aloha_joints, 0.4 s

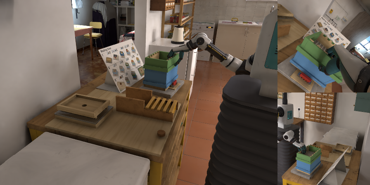R joints 16 32 110 41 -69 -2, 541 -318 182, 26 10 -96, 93 25 28, 21, tips 16 27 125, 22 65 126, 4 62 125, -12 60 122, -28 60 109. Torso joints 434. Base. Camera 18 900 572, 49 -76 -42, -84 -54 1
[0.273, 0.555, 1.922, 0.712, -1.205, -0.039, 0.22, 0.016, 0.027, 0.125, 0.022, 0.065, 0.126, 0.004, 0.062, 0.125, -0.012, 0.060, 0.122, -0.028, 0.060, 0.109, 0.434, 0.000, 0.000, 0.000]

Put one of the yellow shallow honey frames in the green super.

[0.271, 0.555, 1.923, 0.712, -1.201, -0.039, 0.42, 0.015, 0.018, 0.125, 0.021, 0.074, 0.125, 0.004, 0.075, 0.125, -0.012, 0.074, 0.122, -0.028, 0.076, 0.109, 0.434, 0.000, 0.000, 0.000]
